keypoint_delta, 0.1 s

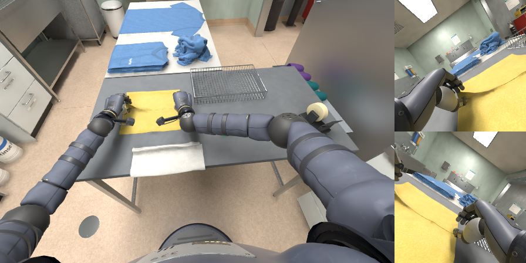R -96 560 564, -20 80 56, -13 -59 79, 17, tips 15 31 124, 21 63 125, 4 62 126, -13 63 121, -28 65 109. L -319 560 549, 7 80 59, 5 59 -80, 16, tips 15 -31 125, 21 -62 125, 4 -63 125, -13 -63 122, -27 -65 109. Base. Head -6 54. Camera 1441, 0 81 58, 100 0 0

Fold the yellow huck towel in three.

R499478500504512474505525471t500500500i500501500m500501500r500500500l500500500 L501478501502517463502522477t500500500i500500500m500500500r500500500l500501500 B500500500 E499500
